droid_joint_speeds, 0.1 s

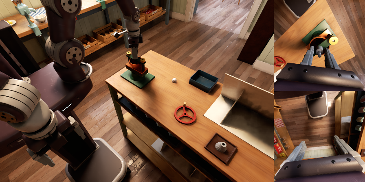R joints -38 3 22 121 0 34 38, 286 -9 265, 0 0 -100, 0 100 0, 94. L joints 90 20 28 104 -1 27 -50, 56 545 184, -1 0 -100, -63 78 1, 38. Torso joints 861. Base. Camera 579 22 693, -48 46 -75, 75 66 -7

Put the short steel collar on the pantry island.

[0.00, 0.00, 0.00, 0.00, 0.00, 0.00, 0.00, 0.00, -0.01, 0.10, 0.05, -0.04, -0.01, -0.11, 0.01, 0.60, 0.000, 0.000, 0.000, 0.00]
